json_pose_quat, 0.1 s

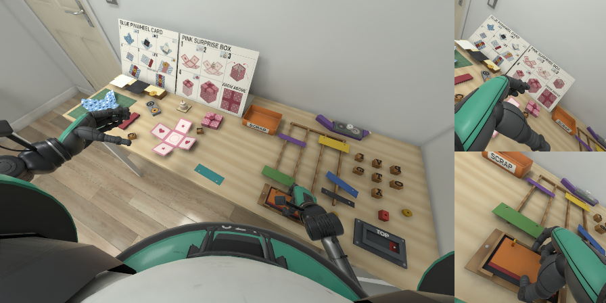R 279 -185 19, 4 20 -98, 94 -34 -2, 32, tips 15 14 112, 16 78 112, 6 45 63, -10 43 56, -22 42 51. L 349 321 285, 43 -84 -34, -90 -44 -4, 96, tips 15 12 123, 21 -106 124, 4 -106 125, -13 -107 122, -28 -104 102. Base. Camera 80 8 618, 55 7 -84, 12 -99 0
{"right": {"position": [0.279, -0.185, 0.019], "rotation": [0.068, -0.814, -0.572, -0.075], "gripper": 0.032, "thumb": [0.015, 0.014, 0.112], "index": [0.016, 0.078, 0.112], "middle": [0.006, 0.045, 0.063], "ring": [-0.010, 0.043, 0.056], "little": [-0.022, 0.042, 0.051]}, "left": {"position": [0.349, 0.321, 0.285], "rotation": [0.292, 0.688, -0.441, 0.497], "gripper": 0.096, "thumb": [0.015, 0.012, 0.123], "index": [0.021, -0.106, 0.124], "middle": [0.004, -0.106, 0.125], "ring": [-0.013, -0.107, 0.122], "little": [-0.028, -0.104, 0.102]}, "base": [0.000, 0.000, 0.000]}

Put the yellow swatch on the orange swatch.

{"right": {"position": [0.288, -0.192, 0.044], "gripper": 0.035, "thumb": [0.015, 0.013, 0.112], "index": [0.016, 0.080, 0.113], "middle": [0.006, 0.045, 0.069], "ring": [-0.010, 0.042, 0.060], "little": [-0.021, 0.040, 0.056]}}
